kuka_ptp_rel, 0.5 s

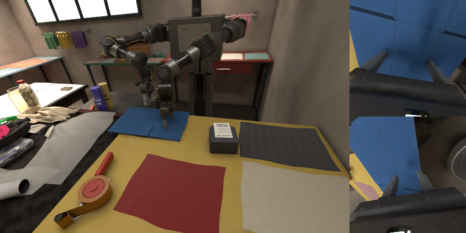R joints 87 44 -114 131 -61 -42 76, 450 -247 863, 41 9 -91, -91 -4 -42, 50. L joints 86 -19 -124 47 -62 19 75, 567 -56 823, 0 -1 -100, -100 -5 0, 110. Torso joints 749. Base. Camera 1287 269 1366, -78 -31 -54, -32 94 -8

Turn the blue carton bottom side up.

R: PTP_REL {A1 -25.37, A2 18.65, A3 11.61, A4 3.48, A5 44.23, A6 -5.52, A7 -55.12}
L: PTP_REL {A1 -0.01, A2 0.13, A3 0.03, A4 0.08, A5 0.06, A6 -0.02, A7 -0.04}
L: GRIP(109.9)
